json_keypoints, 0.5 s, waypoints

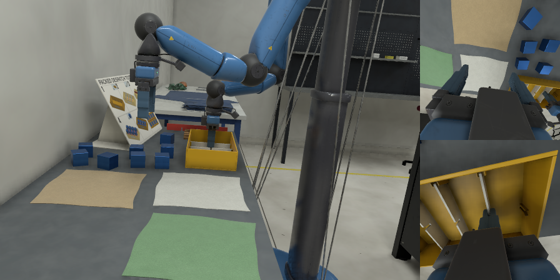R 314 -56 830, 2 0 -100, 0 -100 0, 3. L 511 342 1021, 0 0 -100, 0 -100 0, 94. Base. Camera 347 1302 1193, -2 -97 -25, -100 0 7
{"right": {"points": [311.9, -55.9, 950.4, 313.7, -43.8, 830.5, 313.8, -67.3, 830.4]}, "left": {"points": [510.9, 341.7, 1140.8, 510.8, 284.7, 1020.8, 510.8, 398.7, 1020.8]}, "base": [0.0, 0.0, 0.000]}

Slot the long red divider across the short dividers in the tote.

{"right": {"points": [312.4, -55.4, 950.1, 313.8, -32.3, 830.1, 314.0, -78.8, 830.2]}, "left": {"points": [511.1, 341.6, 1140.4, 511.0, 284.7, 1020.4, 511.0, 398.7, 1020.4]}, "base": [-0.5, -0.2, 0.000]}
